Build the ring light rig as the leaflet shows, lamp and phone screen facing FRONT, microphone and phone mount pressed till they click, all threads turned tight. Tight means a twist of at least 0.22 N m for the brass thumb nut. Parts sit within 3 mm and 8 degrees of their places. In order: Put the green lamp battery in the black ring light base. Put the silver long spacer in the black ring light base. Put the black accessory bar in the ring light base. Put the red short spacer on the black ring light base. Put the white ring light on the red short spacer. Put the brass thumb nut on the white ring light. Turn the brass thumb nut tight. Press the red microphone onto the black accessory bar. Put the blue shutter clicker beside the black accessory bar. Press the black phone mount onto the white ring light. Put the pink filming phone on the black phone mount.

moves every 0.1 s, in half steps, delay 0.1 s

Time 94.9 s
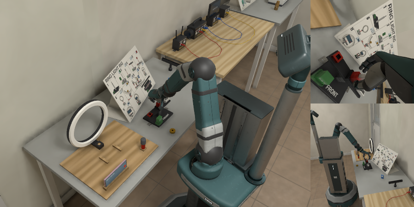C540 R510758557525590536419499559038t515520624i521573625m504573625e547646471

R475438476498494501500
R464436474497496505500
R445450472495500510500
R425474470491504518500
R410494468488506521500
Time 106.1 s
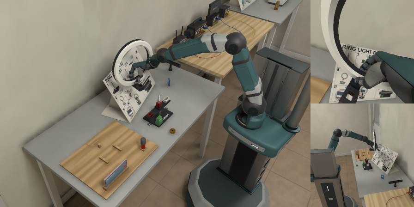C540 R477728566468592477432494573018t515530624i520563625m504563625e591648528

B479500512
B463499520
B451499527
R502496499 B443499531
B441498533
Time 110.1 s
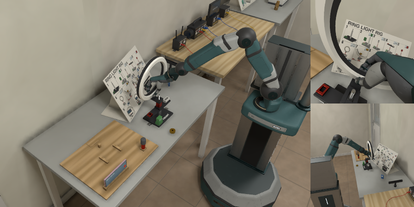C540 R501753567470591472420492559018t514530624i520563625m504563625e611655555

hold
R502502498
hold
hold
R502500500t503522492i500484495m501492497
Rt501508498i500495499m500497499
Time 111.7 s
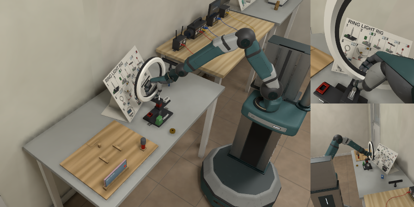C540 R502753567470591472420492559037t515521624i521573625m504572625e611655555

R507438505
R502446502
R500460500
R500478500
hold
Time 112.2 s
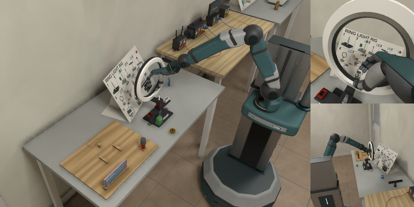C540 R503739569470591473420491560037t515521624i521573625m504572625e619650554

hold
R500500500
R501498496t500494500i500506500m500507500
R509498479502494498500t500493500i500507500
R521500459505488495500m500506500
R533502438509480495500
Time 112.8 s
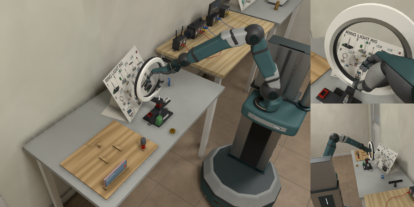C540 R505738566472592473418492557048t515516624i521578625m504578625e620649553

R543508422509476493500
R548518417511474493500
R551530419511474493500
R549546425509474493500
R548558432509476493500
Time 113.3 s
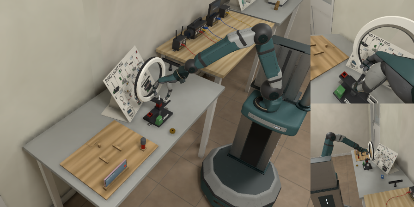C540 R516742549481595476408492539051t515514624i521580625m504580625e626646549

R545570440509478493500
R542576446507480493500
R538578451507482495500
R537574455506484497500
R530558466504486498500
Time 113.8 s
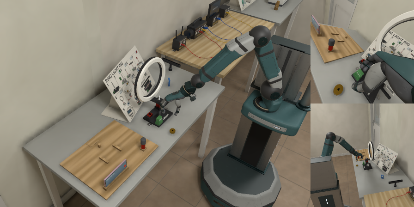C540 R528761535491598482402495520051t515514624i521580625m504580625e622648545

R521540477504490498500
R512522486
R505508493
R501502496
R500500498
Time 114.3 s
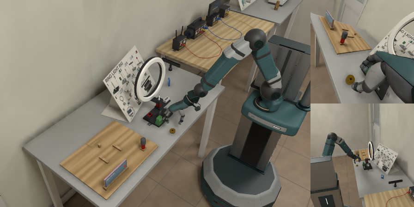C540 R533770530494598484401495512051t515514624i521580625m504580625e618650543

hold
hold
R500516498
R497534494498500500500
R495542493
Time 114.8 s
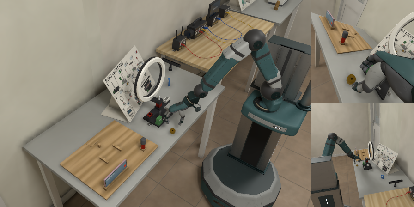C540 R533773529494598483401496512051t515514624i521580625m504580625e617650542

R497538494
R500534496
R500530496
R497526494
R498522496
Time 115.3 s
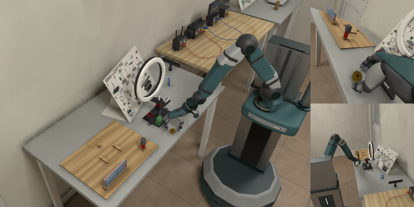C540 R532782527494598483401496512051t515514624i521580625m504580625e609656541

R500516498
R500506498500500500500
hold
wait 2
Rt500506500i500495500m500495500
hold
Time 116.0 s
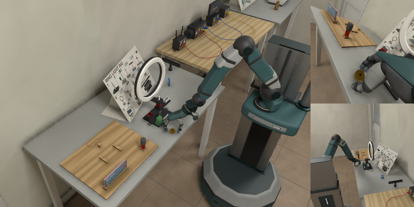C540 R532785527494598482401496512051t515514624i521579625m504580625e607658541

Ri500495500m500495500
Rt500504500i500496500m500495500
Rt500503500i500496500m500495500
Rt500503500i500496500m500495500
Rt500503500i500496500m500495500
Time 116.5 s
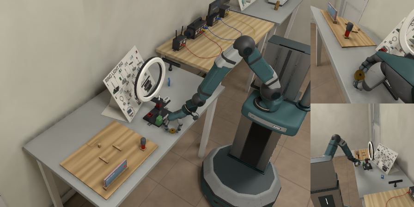C540 R532785527494598482401496512035t515521624i521572625m504571625e607658541

Rt500503500i500496500m500495500
Rt500504500i500496500m500495500
Rt500499500i500496500m500495500
Rt500502500i500499500m500499500
Rt500509498i500496499m500498498
Rt501516496i500494498m500497498
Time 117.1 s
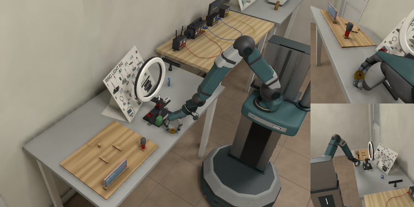C540 R532785527494598482401496512029t515522624i521567625m504565626e607658541

Rt501517496i500492498m500495498
R500490500i500491497m500494498
R500470500t500510498i500494498m500495498
R500454500
R500452500m500495499
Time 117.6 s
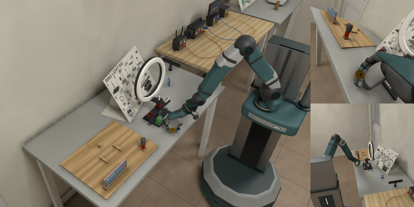C540 R532781527494598482401496512026t515525624i521566625m504566625e611655541

R500464500t501511498
R500482500t501513497i499493498
Rt501514497i499492499m500494498
Rt501515496i499491498
Rm500493498
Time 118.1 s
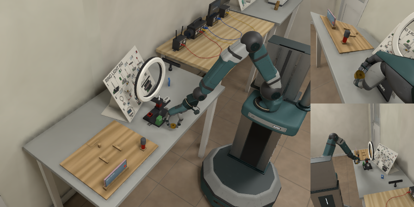C540 R532775527494598483401496512026t515525624i521566625m504566626e614652541

R495488507500502500500t501515496
R486470518500504500500
R476448531500506500500
R467432542500508500500
R464420549500510502500
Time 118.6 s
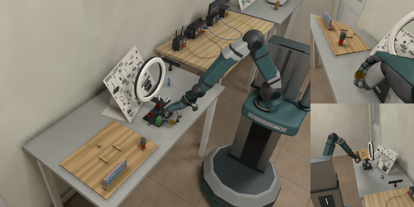C540 R528767531493598483401496516026t515525624i520566625m503565626e619649544

R464418555500510502500
R465418557502510500500
R465418559502510500500
R465422563500512500500
R466434569500512502500
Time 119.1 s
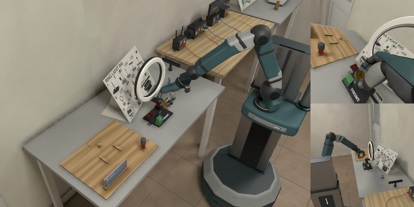C540 R519748544491598484403495524026t515525624i520566625m503565626e625646547

R468460564502510502500
R476496551502508500500
R486516534500506500500
R494514519
hold
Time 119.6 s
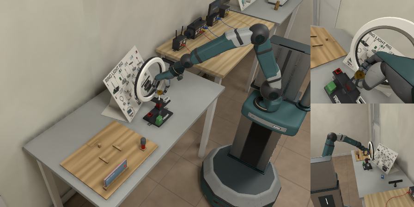C540 R512740558490598485405495532026t515525624i520566625m503565626e623647551

hold
hold
R500508502500500502500
R500514502
R500516500500500502500
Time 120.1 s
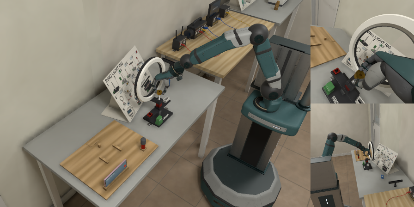C540 R512741559489598486406494533026t515525624i520566625m503565626e622648551

R500512500
R502508500
hold
hold
hold
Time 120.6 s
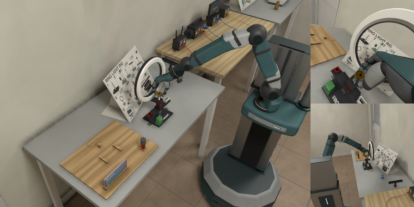C540 R512744559488598486406493533026t515525624i520566625m503565626e621648551

hold
R500516500
R500530500t500515497m501493497
R498530500
R500522500
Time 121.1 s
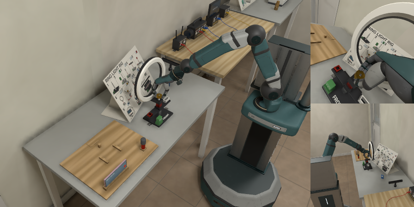C540 R512748559488598486406493533026t515525624i520566625m504565626e620649551

hold
R500504500
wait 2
R500502502494508499500
R500502504488514497500
R500502504486518498500
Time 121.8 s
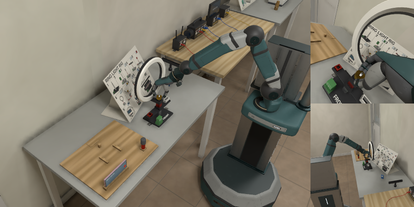C540 R512750559488598483407495536026t515525624i521566625m504565625e618650552

R500502504486518498500
R500502504484520502500
R502502504483522506500
R504502503481524510500t502517496
R504502503481524512500
